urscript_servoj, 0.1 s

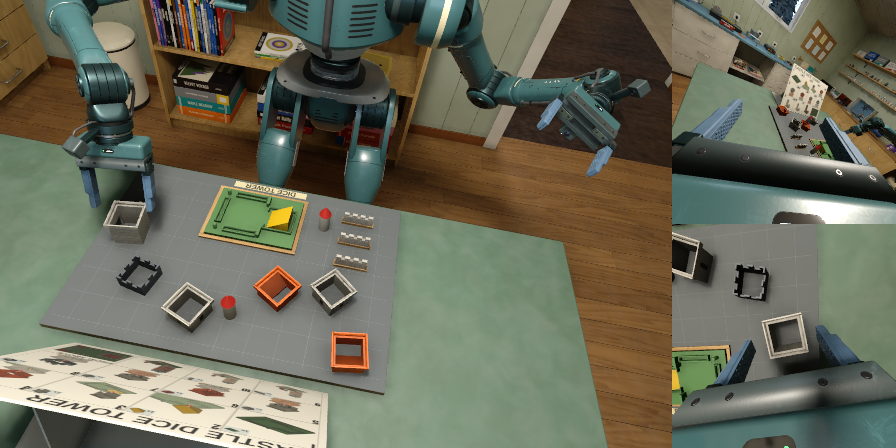R joints 72 62 -78 105 -111 72 35, 514 -294 897, 35 5 -94, 16 -99 0, 85. L joints -26 30 68 117 -64 71 -30, 324 469 1057, 89 -45 -7, -40 -85 36, 110. Torso joints 373. Base. Camera 982 109 1520, -64 -2 -77, -16 98 10
servoj([1.2652, 1.0797, -1.3649, 1.8330, -1.9307, 1.2482, 0.6162]) # right
rq_move(57) # right
servoj([-0.4616, 0.5239, 1.1792, 2.0409, -1.1239, 1.2324, -0.5249]) # left
rq_move(0) # left
set_torso([0.373])
set_base([0.000, 0.000, 0.0000])

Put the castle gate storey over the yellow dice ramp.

servoj([1.2415, 1.0644, -1.3741, 1.8074, -1.9531, 1.2220, 0.6219]) # right
rq_move(83) # right
